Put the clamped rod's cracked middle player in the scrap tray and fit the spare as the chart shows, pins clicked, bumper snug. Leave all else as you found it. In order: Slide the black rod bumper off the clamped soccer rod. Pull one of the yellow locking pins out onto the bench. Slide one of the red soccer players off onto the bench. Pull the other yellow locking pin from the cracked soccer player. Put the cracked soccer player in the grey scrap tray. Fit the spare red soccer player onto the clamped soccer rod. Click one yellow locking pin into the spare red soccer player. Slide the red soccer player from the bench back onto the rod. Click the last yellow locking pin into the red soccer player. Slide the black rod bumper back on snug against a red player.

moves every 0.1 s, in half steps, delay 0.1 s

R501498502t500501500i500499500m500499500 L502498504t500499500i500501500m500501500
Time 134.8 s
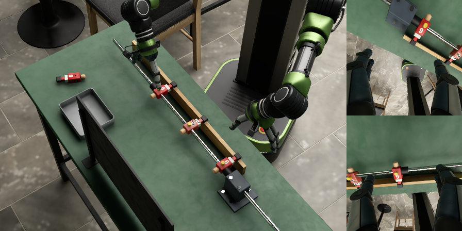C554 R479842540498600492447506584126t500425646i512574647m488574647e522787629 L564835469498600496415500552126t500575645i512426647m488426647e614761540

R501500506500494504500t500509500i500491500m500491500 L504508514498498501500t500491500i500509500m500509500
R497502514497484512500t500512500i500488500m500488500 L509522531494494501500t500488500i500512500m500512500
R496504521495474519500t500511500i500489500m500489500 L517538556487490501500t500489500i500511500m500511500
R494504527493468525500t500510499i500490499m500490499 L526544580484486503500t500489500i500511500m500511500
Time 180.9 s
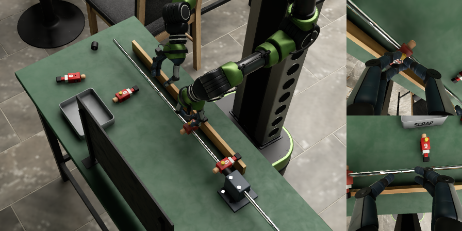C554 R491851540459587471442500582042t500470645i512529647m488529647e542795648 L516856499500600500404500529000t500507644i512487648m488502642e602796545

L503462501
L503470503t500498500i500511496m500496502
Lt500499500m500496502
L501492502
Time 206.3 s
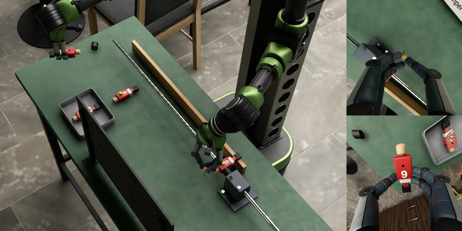C554 R403840562497600498510498400025t500479645i512522647m488520646e477767593 L527847450490594467404500529002t500510646i512488647m488495645e592797538

R515492531469560524500
R517494534466564523500
R517496534463566520500
R519498533462566518500
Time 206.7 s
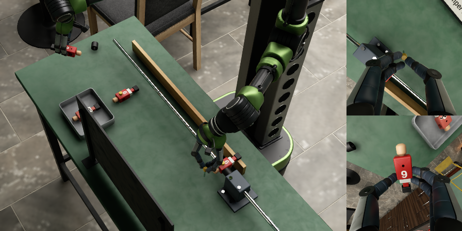C554 R404839566481597485478481404025t500479645i512522647m488520646e486778602 L527847450490594467404500529002t500510646i512488647m488495645e592797538

R519498535460568513500
R522500536460568508500
R523502538460568502500
R525504539460566498500
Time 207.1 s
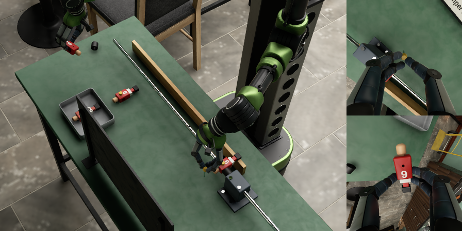C554 R407839571464590475446458427025t500479645i512522647m488520646e495786612 L527847450490594467404500529002t500510646i512488647m488495645e592797538

R525506539462562492500
R525508537467558488500
R523508534472550486500
R522510532476546484500
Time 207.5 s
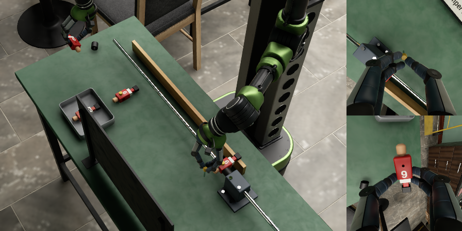C554 R411840578456585471424448462025t500479645i512522647m488520646e502790619 L527847450490594467404500529002t500510646i512488647m488495645e592797538

R526512535478550479500
R531516541479558472500
R535518546481564467500
R537520547484566463500
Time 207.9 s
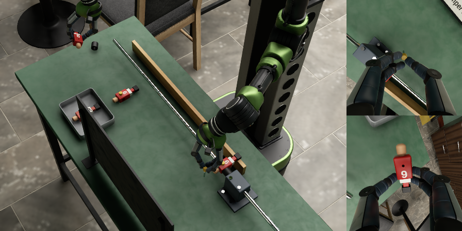C554 R415842584458586473411455494025t500479645i512522647m488520646e505792623 L527847450490594467404500529002t500510646i512488647m488495645e592797538

R538522549490566461500
R537524547494566459500
R539526546500566459500
R539528546504566459500
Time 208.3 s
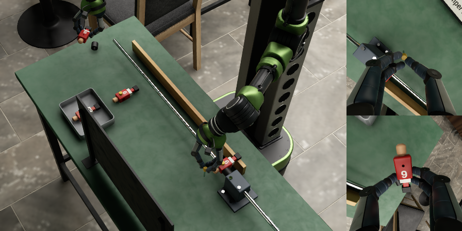C554 R421846592469593481409476533025t500479645i512522647m488520646e507793626 L527847450490594467404500529002t500510646i512488647m488495645e592797538

R539528546511566459500
R542530547513566460500
R548534547517562462500
R557540547516556467500
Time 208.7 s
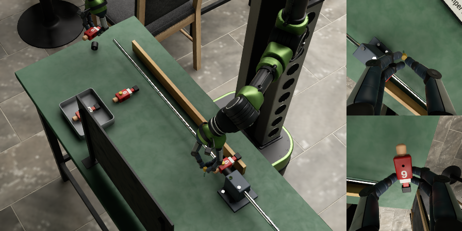C554 R428851600487599494425494566025t500479645i512522647m488520646e507793628 L527847450490594467404500529002t500510646i512488647m488495645e592797538

R566544542512540477500
R568544536507524486500
R564538527
R554530520
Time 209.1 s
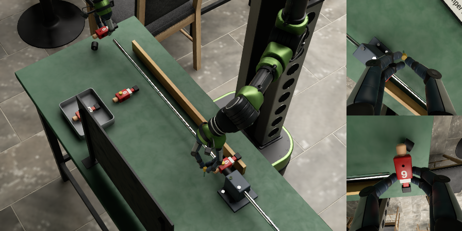C554 R438859608503600503445499583025t500479645i512522647m488520646e513794629 L527847450490594467404500529002t500510646i512488647m488495645e592797538

R535520511
R518510506
hold
hold
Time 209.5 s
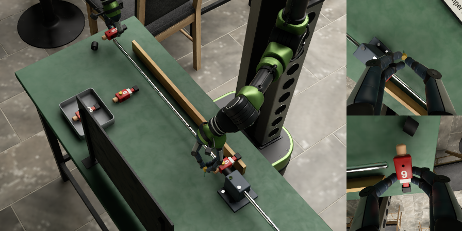C554 R445863610504600504446499584025t500479645i512522647m488520646e519795630 L527847450490594467404500529002t500510646i512488647m488495645e592797538

hold
hold
hold
hold
R506500493499500503500
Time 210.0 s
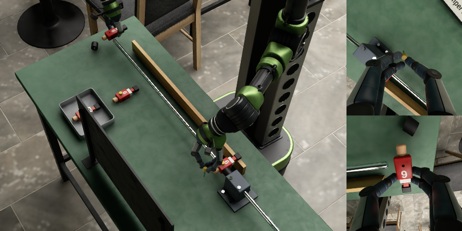C554 R445863610504600504446499584025t500479645i512522647m488520646e519796630 L527847450490594467404500529002t500510646i512488647m488495645e592797538

R510500483t500511497i500486496m500492498
R516500476500500504500
R520500474499500503500
R521498474
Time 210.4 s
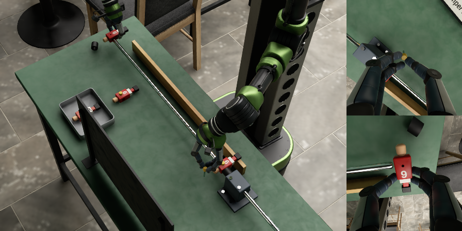C554 R447863607502600504446498584025t500478645i512522647m488519646e520796630 L527847450490594467404500529002t500510646i512488647m488495645e592797538

R521498472
R526498465
R533500455
R545500437
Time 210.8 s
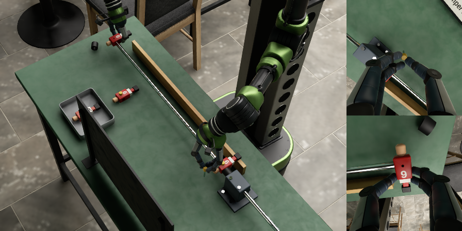C554 R450863602502600503446498584025t500478645i512522647m488519646e524796630 L527847450490594467404500529002t500510646i512488647m488495645e592797538

R557500419
R568498404
R575498396
R578498391498500501500
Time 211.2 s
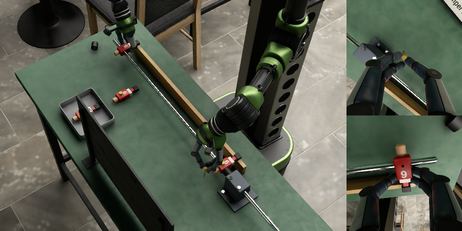C554 R460863588502600504446498584025t500478645i512522647m488519647e529797630 L527847450490594467404500529002t500510646i512488647m488495645e592797538

R579500388
R579500388
R579500388
R580498388
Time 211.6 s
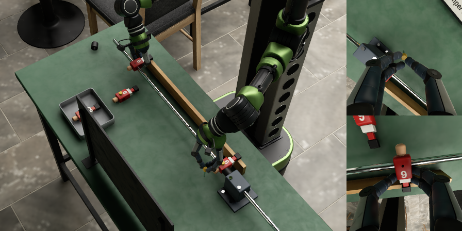C554 R473863569501600504446497584025t500478645i512522647m488519647e533797631 L527847450490594467404500529002t500510646i512488647m488495645e592797538

R580498388496500502500
R580498388
R579500388
R578500386
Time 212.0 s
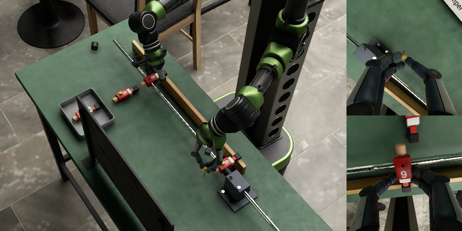C554 R487863550500600503446497584025t500478645i512522647m488519647e532797629 L527847450490594467404500529002t500510646i512488647m488495645e592797538

R578500386
R578500386
R580498388
R579498388
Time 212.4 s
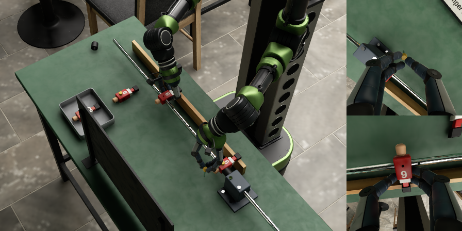C554 R500864530500600503446497584025t500478645i512522647m488519647e529796622 L527847450490594467404500529002t500510646i512488647m488495645e592797538

R579500388
R576500392496500502500
R572498398
R559498418
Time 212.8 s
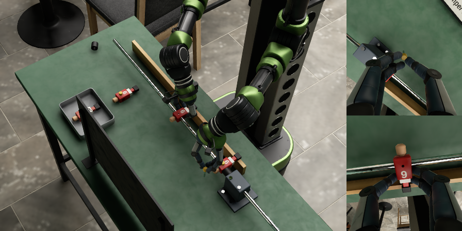C554 R513864511500600503446497584025t500478645i512522647m488519647e527794608 L527847450490594467404500529002t500510646i512488647m488495645e592797538

R544500440t500509497i500490496m500494498
R525500466t500503499i500497499m500498499
Rt500499500i500501500m500501500
Rt500497500i500502500m500502500
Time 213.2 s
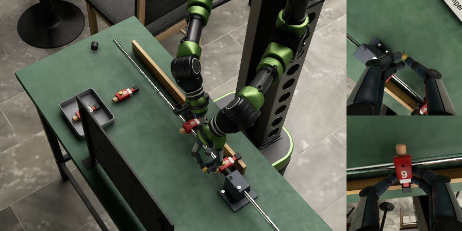C554 R520864501499600502446498584026t500478645i512523647m488520647e527791599 L527847450490594467404500529002t500510646i512488647m488495645e592797538

Rt500496500i500503500m500503500
Rt500496500i500504500m500504500
Rt500494500i500505500m500507500
hold
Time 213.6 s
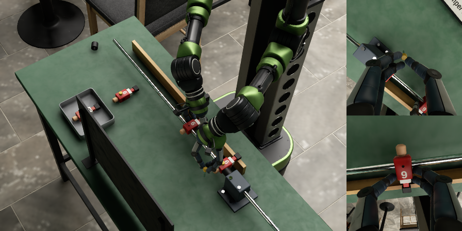C554 R520864501500600502446498584034t500474645i512526647m488524647e527790598 L527847450490594467404500529002t500510646i512488647m488495645e592797538

hold
R502498504
hold
hold
R501478502 Lt500494497i500510495m500502499
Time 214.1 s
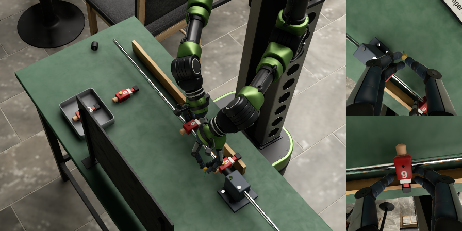C554 R520864501500600502446498584042t500470645i512529647m488529647e527790598 L527847450490594467404500529002t500510646i512488647m488495645e592797538

R500458504 L501498506t500493497
R494444511 L496498521504500500500i500511495
R484446524499500503500 L492500543508500499500
R466460547496500506500 L485500572516500497500m500501500
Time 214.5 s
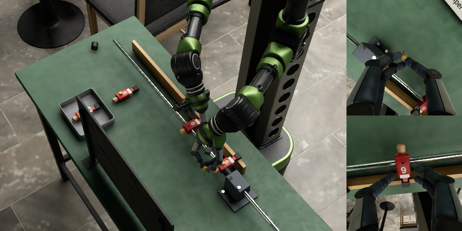C554 R520857501500600501446499584042t500470645i512529647m488529647e528791599 L526847451490594468404500529000t500509645i512488647m488497644e593797538

R448476572493498509500 L480502596520500496500
R435490593492498512500 L477502614524500496500
R426494603490498513500 L474502622526500495500
R422496607491500515500 L473504625528500495500
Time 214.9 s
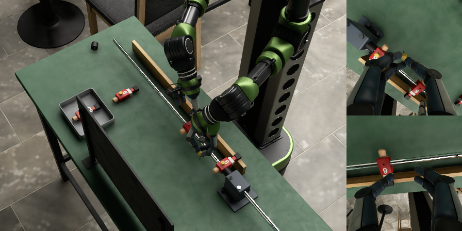C554 R511853513494600497445499583042t500470645i512529647m488529647e528794610 L523848467492598480404499529000t500509645i512488647m488497645e595797542

R421496610491500515500 L474504622528500495500t500492497i500513495m500502499
R421498610491500515500 L475506619528502495500t500490496i500514494m500503498
R420498608491498515500 L477504610527502497500t500489495i500515494m500504498
R420498608491498515500 L482502590523500497500t500488495i500517493m500505498
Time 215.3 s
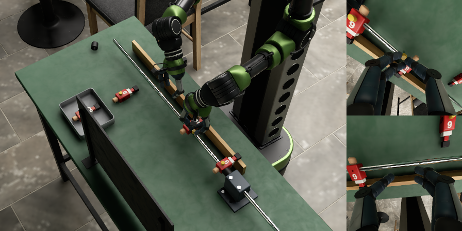C554 R497853531486599491445500583042t500470645i512529647m488529647e532797627 L518849488496600496404497529000t500509645i512487647m488498644e599796545

R421496610491498515500 L487502566516500497500t500486493i500518492m500506497
R422496609491500515500 L493502540t500488495i500517493m500504499
R422496609492500517500 L497500519504500500500t500494498i500514495m500499501
R422498607492500517500 Lt500496499i500513495m500498501
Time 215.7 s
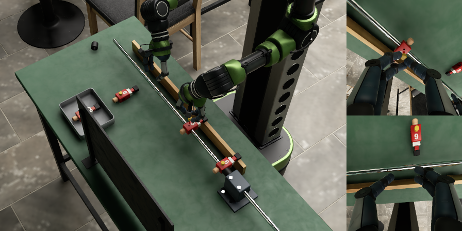C554 R483852549479597485444501583042t500470645i512529647m488529647e539796638 L516849499497600504404496529000t500508645i512487647m488500644e602796545

R420498608492500517500
R420498608491500515500 Li500512495
R420496608491500515500
R420496608491500515500
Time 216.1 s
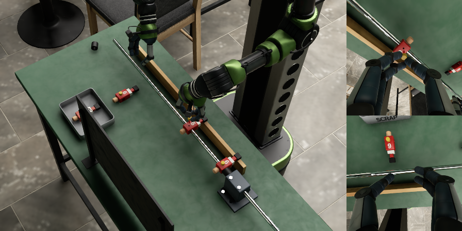C554 R468852568471593479444501583042t500470645i512529647m488529647e547795641 L516849500497600505404496529000t500509646i512488647m488498644e602796545

R422496607492500517500
R425498604494500516500
R429498598493500514500
R440498580496500510500
